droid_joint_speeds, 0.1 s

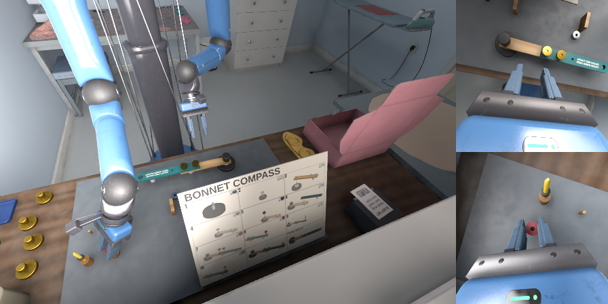R joints 8 13 71 -28 -73 -110, 543 -378 59, 15 -47 -87, -95 -31 0, 26. L joints -53 -22 122 -20 -78 -137, 322 23 143, 49 -9 -87, -17 -98 0, 38. Torso joints 752. Base. Camera 855 -206 689, -54 38 -75, 53 85 4

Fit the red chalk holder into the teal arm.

[-0.09, -0.22, 0.57, 0.02, -0.35, -0.09, 0.83, 0.00, 0.00, 0.00, 0.00, 0.00, 0.00, 0.60, 0.000, 0.000, 0.000, 0.00]
